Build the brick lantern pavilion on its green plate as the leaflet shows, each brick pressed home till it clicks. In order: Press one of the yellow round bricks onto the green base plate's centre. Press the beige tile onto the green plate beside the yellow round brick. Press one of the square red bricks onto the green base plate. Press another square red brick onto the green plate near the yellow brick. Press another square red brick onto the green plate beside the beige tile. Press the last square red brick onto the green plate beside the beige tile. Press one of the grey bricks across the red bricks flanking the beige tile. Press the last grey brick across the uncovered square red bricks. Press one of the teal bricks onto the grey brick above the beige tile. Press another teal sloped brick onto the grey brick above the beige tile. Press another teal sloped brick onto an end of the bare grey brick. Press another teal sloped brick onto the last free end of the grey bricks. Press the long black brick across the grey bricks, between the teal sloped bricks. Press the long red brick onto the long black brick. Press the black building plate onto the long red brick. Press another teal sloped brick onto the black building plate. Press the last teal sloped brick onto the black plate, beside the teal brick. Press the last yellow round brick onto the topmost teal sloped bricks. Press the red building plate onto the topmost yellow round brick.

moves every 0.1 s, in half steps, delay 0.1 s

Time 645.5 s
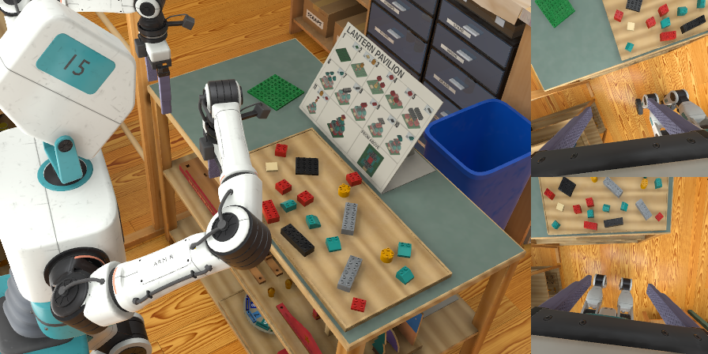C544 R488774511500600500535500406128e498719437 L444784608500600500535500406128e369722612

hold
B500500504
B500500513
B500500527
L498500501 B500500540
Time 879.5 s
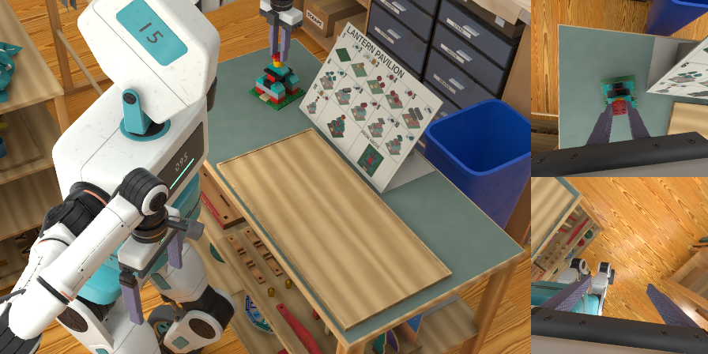C544 R460774450500600500458500409128e411736400 L522817699500600500571500429030e458753660

L500506500
hold
hold
L500514500
L500520500
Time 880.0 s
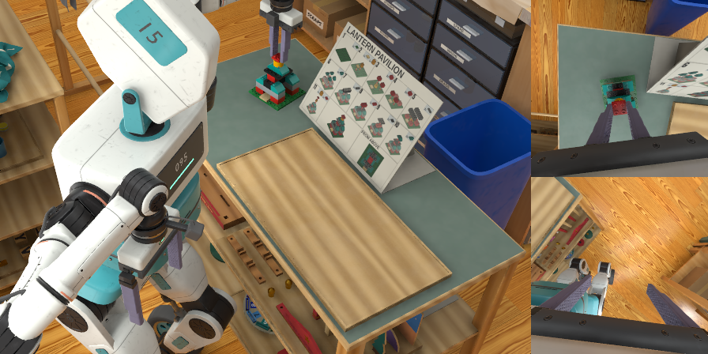C544 R460774450500600500458500409128e411736400 L522818699500600500571500430030e457753660

L500520500
hold
L500510500
L500502500
Le501510502
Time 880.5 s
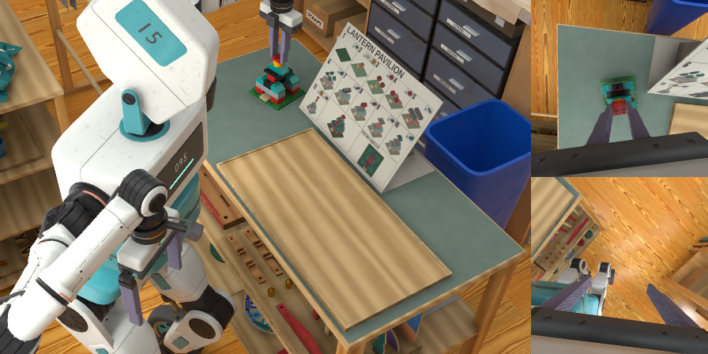C544 R459774450500600500458500409128e411736400 L522819699500600500571500430030e458753660

hold
hold
hold
L500502500500500500510
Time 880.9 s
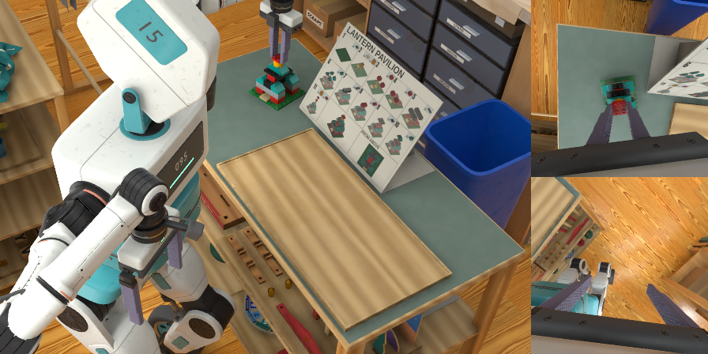C544 R460774450500600500458500409128e411736400 L522819699500600500571500429030e457754660

L500502500500500500509
hold
hold
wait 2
L500496500
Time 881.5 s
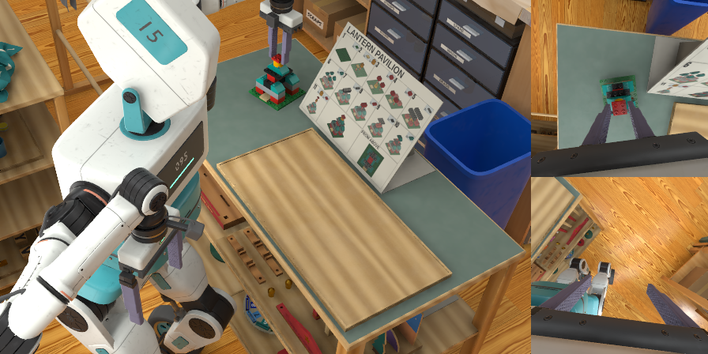C544 R460774450500600500458500409128e411736400 L522819699500600500571500429039e457754660

L500484500
L501470497500500500515
L499450482
L496434461500500500532
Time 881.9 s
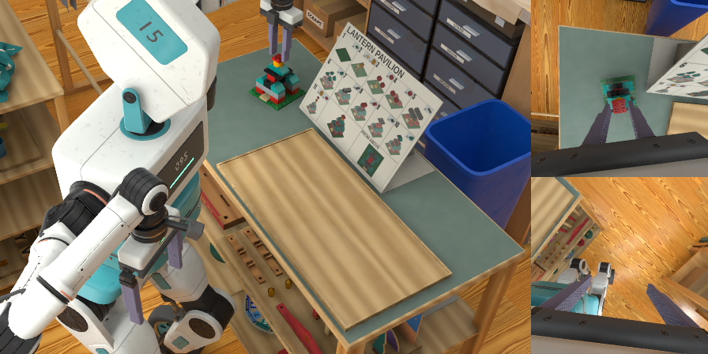C544 R460774450500600500458500409128e411736400 L522815698500600500571500429039e457753660

L493442435
L489460416498500501540
L490476405498500501534
L489486400498500501514
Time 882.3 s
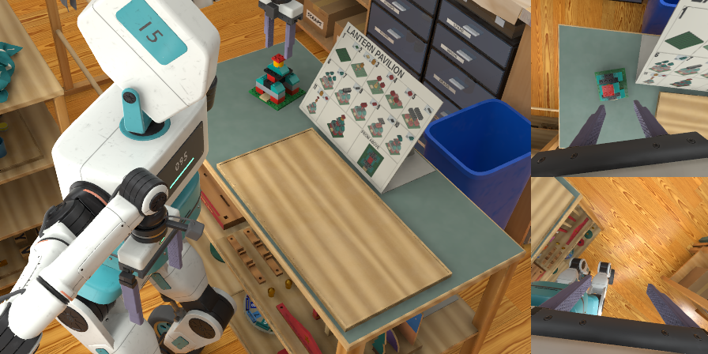C544 R460774450500600500458500409128e411736400 L520803685500600501571500429076e451750658

L489492398
L490496402
L490500414
L492502429e492510498
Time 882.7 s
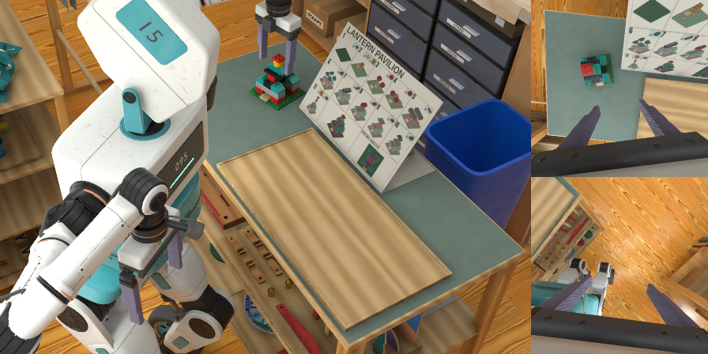C544 R460774450500600500458500409128e411736400 L518801664500600501571501429090e445749656

L496502449e497506499
L498502469e500502500
L498500485
hold
